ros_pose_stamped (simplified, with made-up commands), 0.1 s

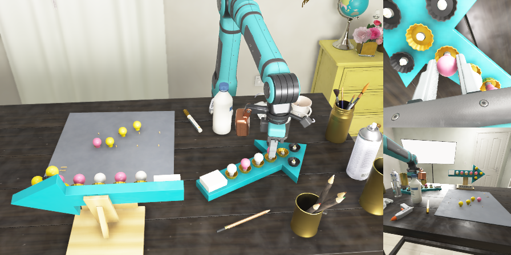R 614 304 65, 0 0 -100, 98 18 0, 27. Camera 1551 369 834, -75 -27 -60, -33 94 0
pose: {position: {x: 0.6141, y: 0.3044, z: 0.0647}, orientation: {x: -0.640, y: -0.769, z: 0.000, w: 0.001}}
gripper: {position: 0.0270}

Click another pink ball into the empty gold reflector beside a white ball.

pose: {position: {x: 0.6142, y: 0.3043, z: 0.0592}, orientation: {x: -0.640, y: -0.769, z: 0.000, w: 0.000}}
gripper: {position: 0.0190}
